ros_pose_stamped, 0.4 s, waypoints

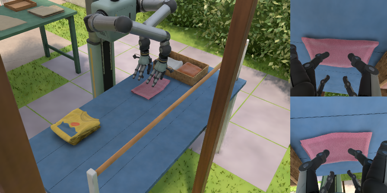R 537 -118 869, -10 -5 -99, 0 -100 5, 49, tips 0 -34 145, 23 103 129, 0 33 147, -23 102 129. L 425 -118 865, 11 -5 -99, 0 100 -5, 49, tips 0 34 145, 23 -102 129, 0 -33 147, -23 -103 129. Base. Camera 1363 -1428 1908, -46 65 -61, 80 60 3
right_pose: {position: {x: 0.5368, y: -0.1181, z: 0.8687}, orientation: {x: 0.998, y: -0.001, z: -0.052, w: 0.027}}
right_gripper: {position: 0.0491}
right_thumb: {thumb_x: 0.0000, thumb_y: -0.0340, thumb_z: 0.1451}
right_index: {index_x: 0.0230, index_y: 0.1028, index_z: 0.1291}
right_middle: {middle_x: 0.0000, middle_y: 0.0328, middle_z: 0.1466}
right_ring: {ring_x: -0.0230, ring_y: 0.1024, ring_z: 0.1292}
left_pose: {position: {x: 0.4246, y: -0.1181, z: 0.8653}, orientation: {x: -0.002, y: 0.998, z: -0.026, w: 0.057}}
left_gripper: {position: 0.0493}
left_thumb: {thumb_x: 0.0000, thumb_y: 0.0343, thumb_z: 0.1450}
left_index: {index_x: 0.0230, index_y: -0.1025, index_z: 0.1289}
left_middle: {middle_x: 0.0000, middle_y: -0.0327, middle_z: 0.1468}
left_ring: {ring_x: -0.0230, ring_y: -0.1026, ring_z: 0.1290}
base: {forward: 0.0000, left: 0.0000, turn_left: 0.000}

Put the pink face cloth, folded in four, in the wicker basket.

right_pose: {position: {x: 0.5339, y: -0.1189, z: 0.8056}, orientation: {x: 0.998, y: -0.001, z: -0.052, w: 0.026}}
right_gripper: {position: 0.0495}
right_thumb: {thumb_x: 0.0000, thumb_y: -0.0344, thumb_z: 0.1452}
right_index: {index_x: 0.0230, index_y: 0.1027, index_z: 0.1286}
right_middle: {middle_x: 0.0000, middle_y: 0.0333, middle_z: 0.1466}
right_ring: {ring_x: -0.0230, ring_y: 0.1028, ring_z: 0.1288}
left_pose: {position: {x: 0.4293, y: -0.1257, z: 0.8046}, orientation: {x: -0.002, y: 0.998, z: -0.025, w: 0.060}}
left_gripper: {position: 0.0491}
left_thumb: {thumb_x: 0.0000, thumb_y: 0.0347, thumb_z: 0.1450}
left_index: {index_x: 0.0230, index_y: -0.1026, index_z: 0.1289}
left_middle: {middle_x: 0.0000, middle_y: -0.0326, middle_z: 0.1469}
left_ring: {ring_x: -0.0230, ring_y: -0.1021, ring_z: 0.1293}
base: {forward: 0.0001, left: 0.0000, turn_left: 0.000}
